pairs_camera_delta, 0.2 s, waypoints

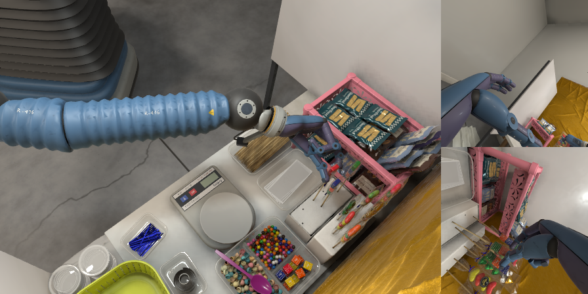R 235 48 721, 58 82 -1, 77 -53 36, 17, tips 16 19 145, 14 63 142, 7 37 74, -8 29 61. L -104 -545 1047, 50 65 -58, -81 59 -3, 116, tips 15 27 139, 23 -111 142, 6 -111 142, -11 -111 137. Camera 866, 1 -51 -86

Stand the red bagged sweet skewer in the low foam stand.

R: position x=+0 y=+3 z=+3 rotation rx=+0.0 ry=-0.2 rz=+0.1 grip=-16 thumb thumb_x=+1 thumb_y=+28 thumb_z=-1 index index_x=+4 index_y=-26 index_z=-11 middle middle_x=+0 middle_y=-1 middle_z=+0 ring ring_x=+0 ring_y=+0 ring_z=+0 | L: position x=+0 y=+0 z=+0 rotation rx=-0.1 ry=+0.0 rz=+0.0
